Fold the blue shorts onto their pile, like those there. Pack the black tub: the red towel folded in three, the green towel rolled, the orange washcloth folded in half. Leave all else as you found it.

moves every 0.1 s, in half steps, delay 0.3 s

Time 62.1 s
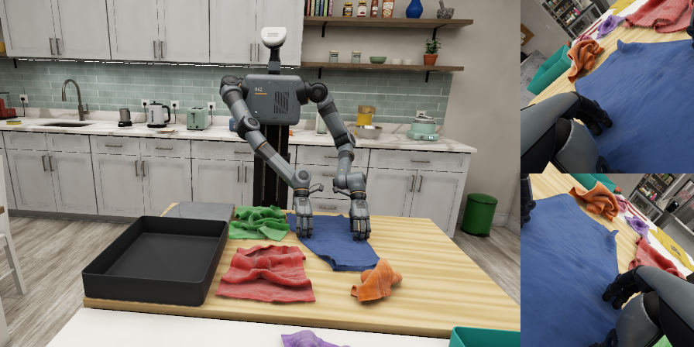C516 R553647552501600497498497400062t517508624i527587625m506586624r484586621e489557627 L602649551500600497501503600064t516493623i527413625m506413624r484414621e612576661

Rt501520499i499489500m500495500 Lt502473497i499513499m500507499
Rt502523497i499489499m500494499 Lt502468495i499516499m500508499
Rt502524496i499488499m500492499r500497500 Lt502476495i499514498m500509499r500505500
Rt501513497m500493499r501493500 L501508498t501491498i499508499m500508500r501508500
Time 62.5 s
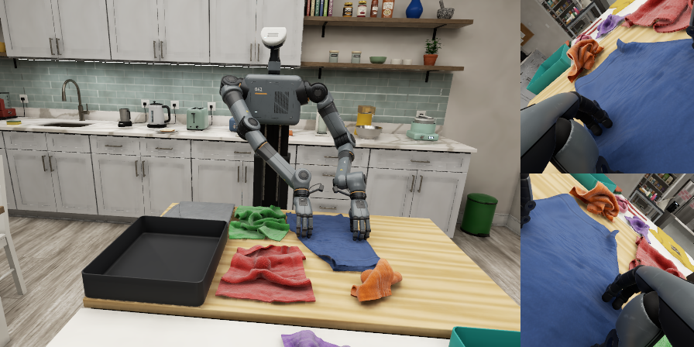C516 R553647552501600497499497400053t516513624i527581625m506584624r484581621e490557628 L602649551500600497501503600049t517483623i527419625m506416624r484418621e612576661

Rt500503500i500495500m500494500r501492500 Lt500501501m500507500r501510500
Rt500497501r501492500 L501508503t499506503i500501501
Rt499496502m500497501r501494500 Lt499507503r500505500
R499508502t499495502 L501510503m500502501r500504500
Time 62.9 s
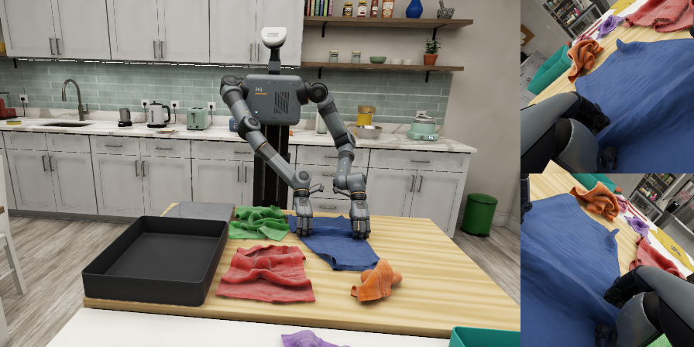C516 R553648552501600497499497400025t518533621i526572624m506575623r485574621e490557628 L602649551500600496501504600019t518463619i526430623m506426624r485426621e612576661

Ri500500501r500497500 Lt500505502r500504500
Rt499495501m500498500 Lt500505501
Rt499493501i500501500m500499500r500500499 Lt500506501i500498500r500501500
R497508501t499489502i500504500m500503500r499506500 Lt499511501i501495500m500497500r499494500
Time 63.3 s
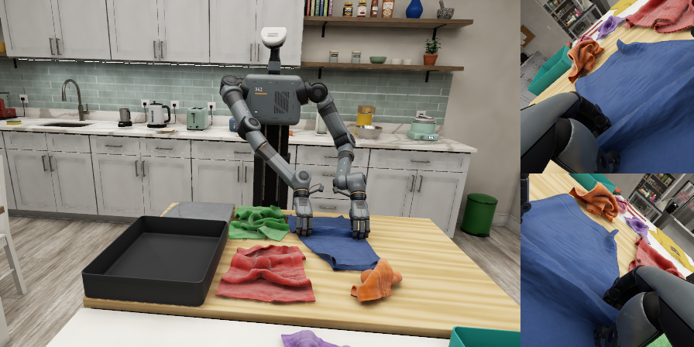C516 R553647552501600496499496400025t518531622i526571624m506573624r486568621e490557628 L602649551500600496501504600022t517467622i526430624m506427624r486432621e612576661

Rt499485502i501507500m500506500r499511500 Lt499516502i501491501m500494500r499489500
Rt499485501i501508500m500506500r499511500 Lt500516502i501491501m500493500r499489500
Rt499485501i501507500m500505500 Lt500515501i501492500m500494500r499492500
R500508500t500486501i500505500m500504500 Lt500514500i501494500m500496500r500497500
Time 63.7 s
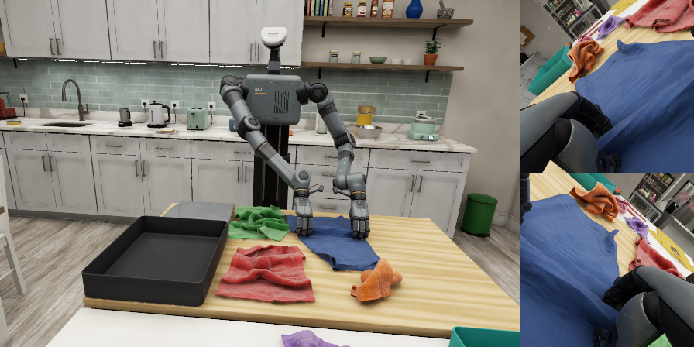C516 R553647552501600497499497400032t517526623i526574625m506576624r485573621e490557628 L602649551500600496501504600031t517474622i526427624m506425624r485427621e612576661

Rt500487500 Lt500513500
Rt500492500 L502510504t500508500r500501500
Rt500502500i500499500r500495500 Lt501498501i500501500r500505500
Rt501512500i500495500m500497500 Lt501488500i500505500m500503500
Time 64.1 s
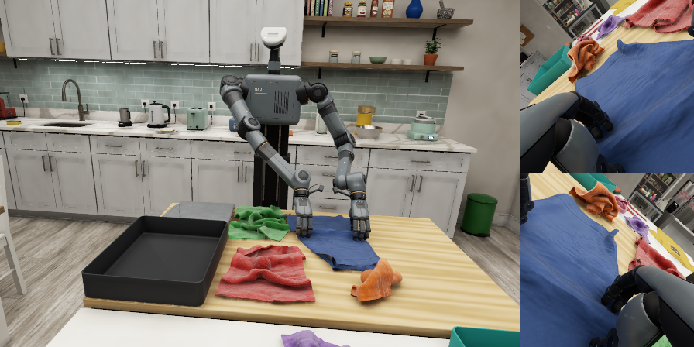C516 R553647552501600497499497400050t517515623i527581624m506581624r484580621e490557628 L602649551500600496501504600050t516485623i527419625m506419624r484420621e612576661

R499506502t501521497i499490499m500495499 Lt502479497i499511499m500505499
Rt502527495i499487498m500493499 Lt502473494i499514498m500507499
Rt502526493i499486498m500492499r500497500 Lt502474493i499515498m500509499r500502500
R499506497t501512498i499491499m500494500r500495500 Lt501488498i499508499r500504500
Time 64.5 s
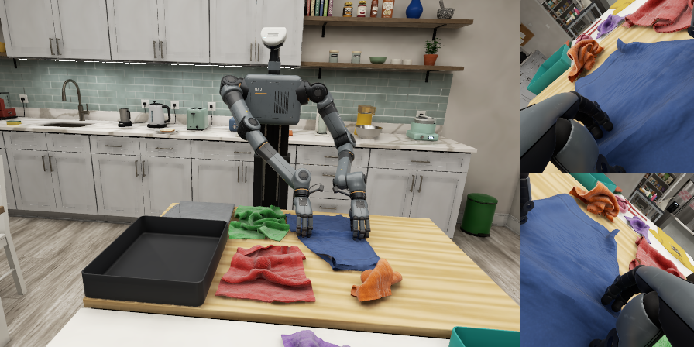C516 R553647553501600497499497400040t517522623i526576624m506579624r485576621e490557628 L602649551500600497501503600040t517478623i526423624m506421624r485425621e612576661

R500506500t500500501i500495500m500495500r501493500 L501508503t500500501i500504500r501506500
Rt499494503i500499500r501494500 Lt499506503i500501500m500503500r501506500
Rt499493503m500498501r500495500 L501510503t499507503m500502501r500505500
Rt499493503i500500501 L501510503t499507503i500500501r500504500
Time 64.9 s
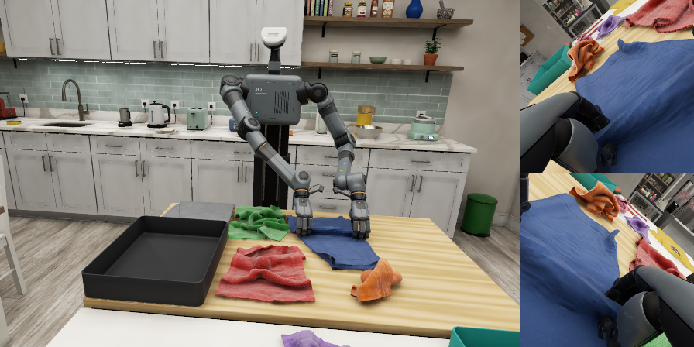C516 R553648552501600497499497400011t518541619i525567623m506571623r485571621e490557628 L602649551500600496501504600012t518459619i525433623m506429623r485429621e612576661

R499508502t499493502i500501501r500497500 Li500499501r500503500
Lt500505502r500503500
Rt500493501r500499500 L501512503t500505501i500498500r500501500
R499508502t500490502i500504500m500502500r500504500 Lt500509501i500496500m500499500r500497500
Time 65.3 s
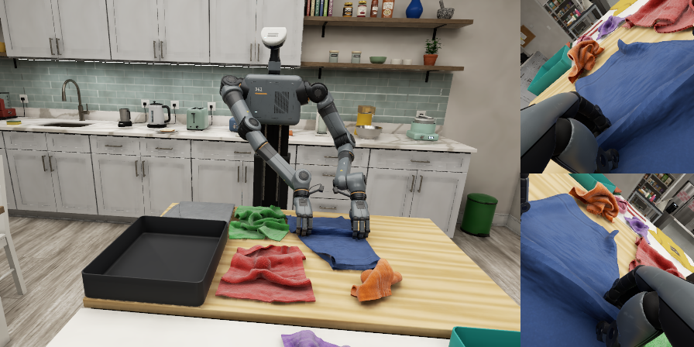C516 R553648552501600496499496400015t517537621i525566624m506569624r486566621e490557628 L602649551500600496501504600017t517465622i525433624m506430624r486433621e612576661

Rt499486502i501506500m500503500r499508500 Lt499513501i501494500m500497500r499493500
Rt499486502i501506501m500504500r499508500 Lt499513502i501494501r499493500
Rt499486502i500506501 Lt500513501i500495501m500497500r499494499
Rt499487502m500503501 Lt500512501i500496501m500497501r500497500
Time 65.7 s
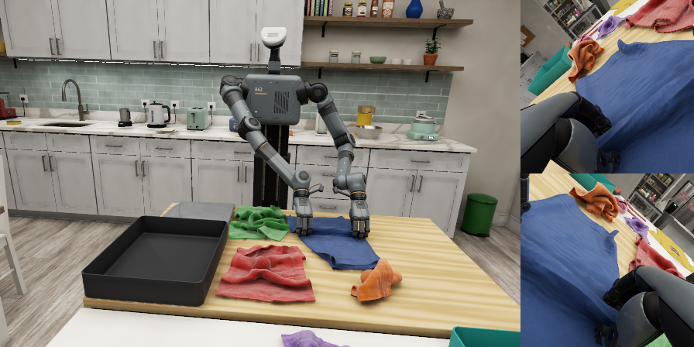C516 R553647552501600496499496400022t518532622i526569624m506571624r485569621e490557628 L602649551500600496501504600023t517470622i526431624m506429624r485431621e612576661

R498508499t500487502i500504501 L502512504t500512501r500499500
Rt500491501i500502500r500499500 Lt500507502
R499508502t500500501i500499500m500499500r500495500 L501512503t500500501i500501500m500501500r500505500
Rt500507499i500496499m500498499 L501512503t501491499i500505499m500503499r501506500
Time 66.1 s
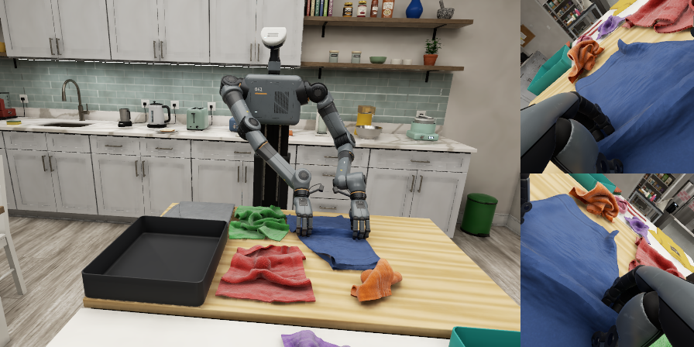C516 R553647552501600497499497400035t517523623i526574625m506574625r485574621e490557628 L602649551500600496501504600036t517479623i526427625m506426625r485426621e612576661

Rt500512498i499493499m500496499 Lt501484497i499509499m500505499
Rt501515497i499492499m500496499 L502510501t502483496i499509498m500505499r500503500
Rt502520494i499489498m500494499r500499500 Lt502481494i499511497m500507498r500503500
Rm500495499r500497500 Lt501489497i499508498m500506499r500504500
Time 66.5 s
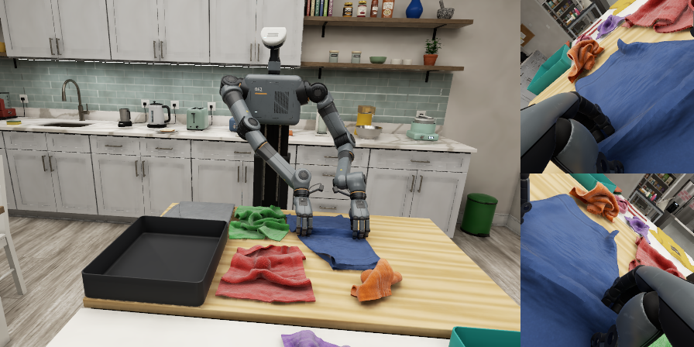C516 R553647552501600497499497400029t517526623i526571624m506573624r485569621e490557628 L602649551500600497501503600027t517473623i526431624m506428624r485431621e612576661

Rt501512496i499491498m500494499r500496500 L502508501t501492498i499507499
Rt501505499i500494499m500496500r500496500 L501508503t501495499m500503500r500503500
Rt500502500i500496499m500497500r500497500 Lt500497500i500504500m500503500r500503500
R498508499t500499501i500497499m500498500r500497500 L501510503t500500501i500503500r500504500
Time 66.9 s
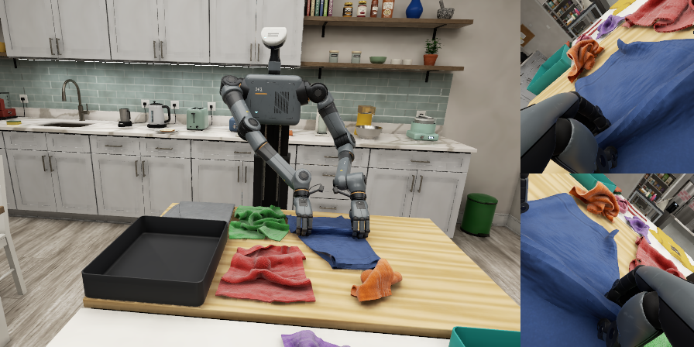C516 R553648552501600497499497400008t518541619i525564623m506567623r486566621e490557628 L602650551500600496501504600009t518461620i525437623m506433623r486435621e612576661

Rt500497502i500498500m500499500 Lt500502501i500501500m500501500
Rt499495502i500500501 Lt500503501m500501500r500503500
Rt499496502r500499500 Lt500503501
Rr500498500 L501512503t499507502i500497501m500499501r500498499
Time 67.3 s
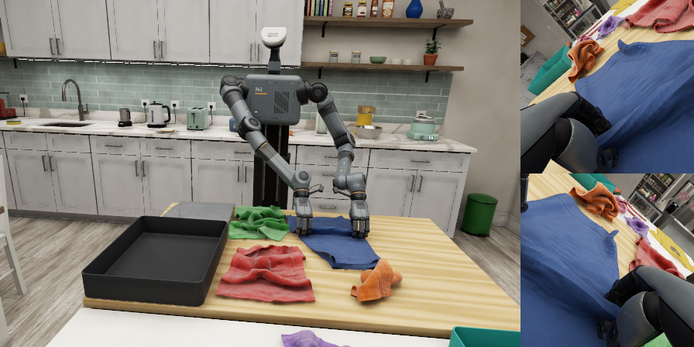C516 R553648552501600496499496400009t518540620i525563623m506566623r486563621e490557629 L602649551500600496501504600010t517463621i525438624m506435624r486438621e612576661

Rt500502500i500497499m500498500 Lt499506502r500500499
R499508502t500506498i500495498m500497499 Lt500498500i500501500m500501500r500501500
Ri500495499m500497500 Lt501490497i500506498m500503499r500502500
Rt500504499 Lt501487496i499508498m500505499r500502500
Rt501512496i499491498m500495499 L501510503t502480492i499512496m500507498
Rt502518493i499488496m500493498r500499500 Lt503480492i499513496m500507498r500502500
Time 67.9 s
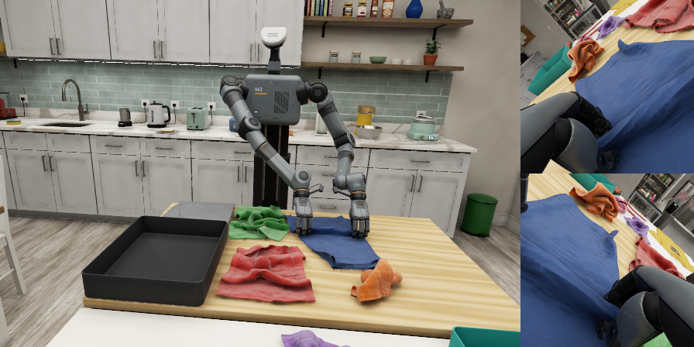C516 R553648552501600496499496400008t518540621i525563624m506565624r486561621e490558628 L602649551500600496501504600011t517464622i525438624m506435624r486438621e612576661

Rt503523489i499485494m500492497r500498500 Lt503477490i499515495m500508497
Rt503523489i499484494m500491497 L502512501t504476489i499516494m500508497r500503500
Rt503523489i499484494 Lm500509497
Lt504475488i499517494
Rt503524489i499483494m500491497r500498500 Lm500509497r500503499
hold
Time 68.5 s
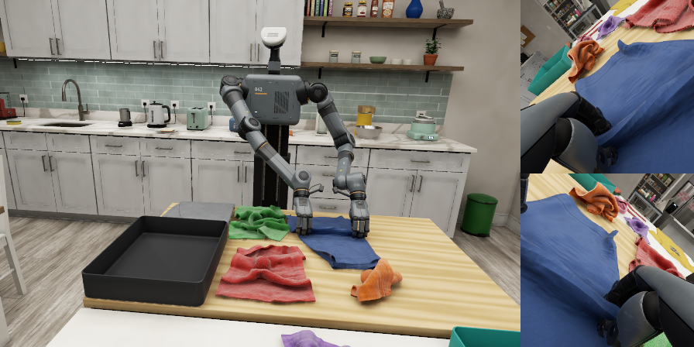C516 R553648552501600496499496400005t517542621i525562624m506564624r486559622e490557628 L602649551500600496501504600006t517461622i525439624m506437624r486440622e612576661

Rt503524488m500490496 L502510504t504474488m500510497r500503499
Ri499482493r500498499
L502512501i499518493m500510496r500503499
R498506499 Lt504474487
hold
R498508499
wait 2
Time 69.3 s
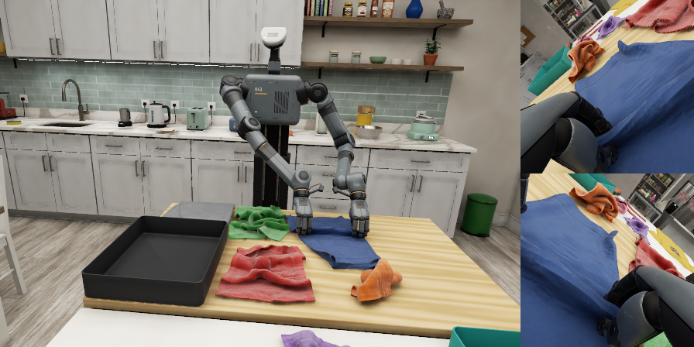C516 R553647552501600496499496400005t517542621i525562624m506563624r486559621e490557628 L602649551500600496501504600006t517461622i525439624m506437624r486441621e612576661

L502510501
R498504499 L502506501
R498492499 L502494501
R498474499502500501500 L502476501r500503500
R498454499 L502454501503500499500
R498440499 L502438501
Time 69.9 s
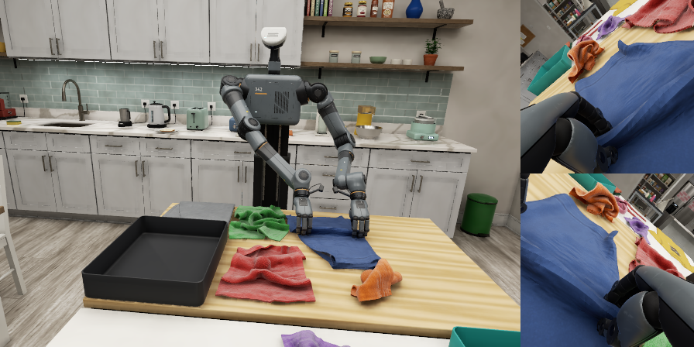C516 R553647552501600497499497400005t517542621i525562624m506563624r486559621e489557627 L602649551500600496501504600006t517460622i525439624m506437624r486441621e612576661

R497434501502500501500 L499432502
R498434499e465466468 L499432502502500501500
R498436499e471466471 L500434500
R501438498503500499500e474470478 L501436498
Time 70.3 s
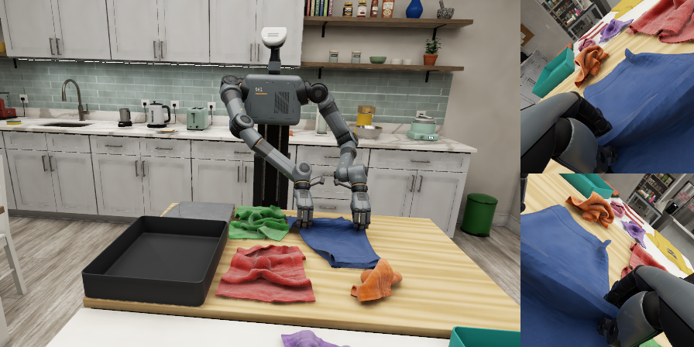C516 R553635552500600497499497400005t517541621i525562624m506563624r486558621e480552620 L602637551500600497501503600006t517460622i525439624m506438624r486442622e617573663

R500438500e477472480 L503436499
R500436500 L502434501503500499500
R498436499 L499434502
R498436499502500501500 L500434500
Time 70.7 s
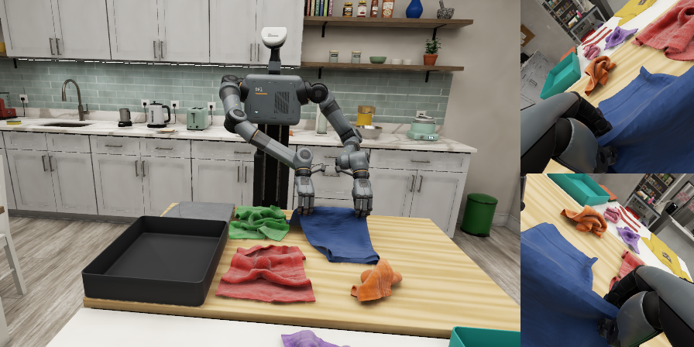C516 R553623552501600498499498400005t517541621i525562624m506563624r486558621e475547616 L602625551500600498502502600006t517460622i525439624m506438624r487443622e620570663

R500438500 L500436500
R498438499e487470486 L501434498
R500436500e489470487 L500434500502500501500
R498436499502500501500e491470488 L500434500t504473487
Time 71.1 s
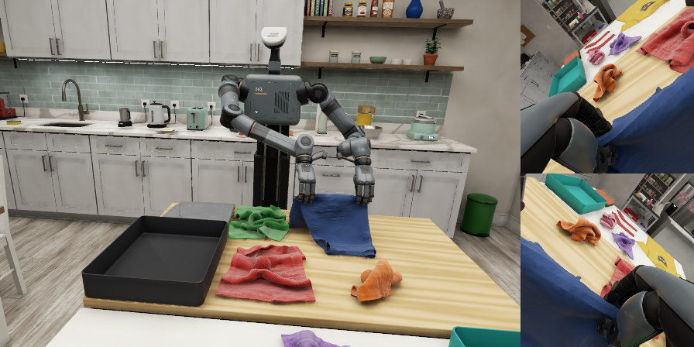C516 R553608552500600499499499400005t517541621i525562624m506563624r486558621e470540612 L603609551500600499502501600006t517460622i525439624m506438624r487443622e625566662

R500438500e493470489 L500434500
R499436497 L502434501
R500436500 L502434501503500499500m500510496
R500436500502500501500 L500436500
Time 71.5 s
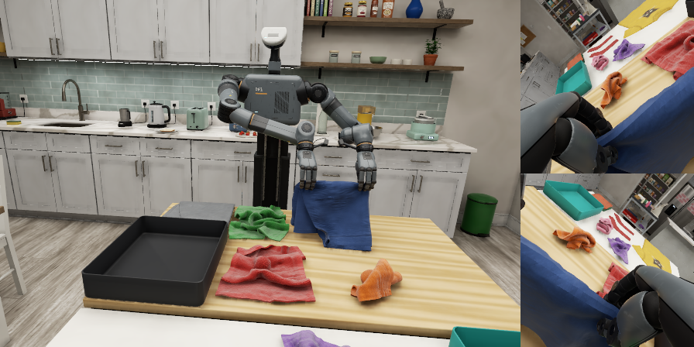C516 R553594552500600500499500400005t517541621i525562624m506563624r486558621e468534609 L603595551500600500502500600006t517460622i525439624m506438624r487443622e628562660

R498444499 L500440500
R498452499 L500450500
R499464502 L502462501
R499474502 L500474500
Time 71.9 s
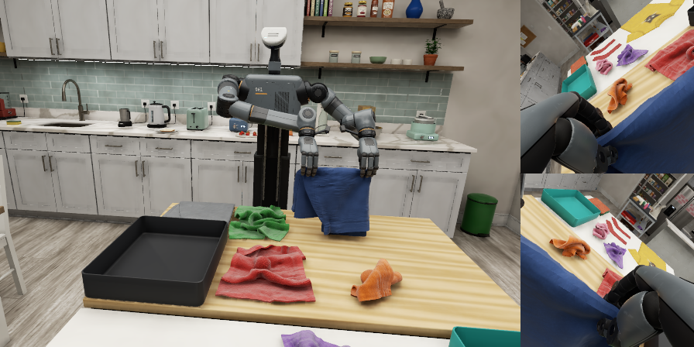C516 R553581551500600500499500400005t517541621i525562624m506563624r486558621e466529608 L603582551500600501502499600005t517460622i525439624m506438624r487443622e630558657

R500488500 L500486500
R498496499m500490497
hold
hold
